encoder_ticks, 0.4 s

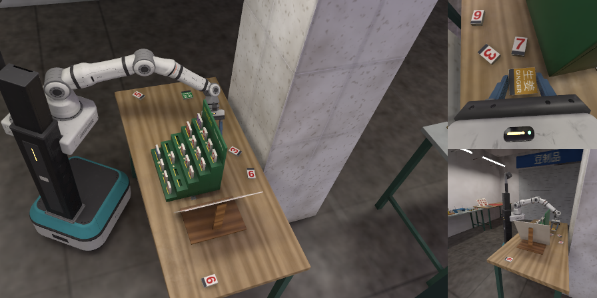R joints 62 69 56 -46 62 -67, 266 -704 47, -55 -33 -77, -50 87 -1, 59. Torso joints 478. Base. Camera -1071 -1005 1572, 63 11 -77, 30 -95 11
2758,2829,2687,1521,2757,1284,59,478,0,0,2048

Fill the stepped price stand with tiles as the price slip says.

2690,2829,2691,1496,2708,1244,49,478,0,0,2048
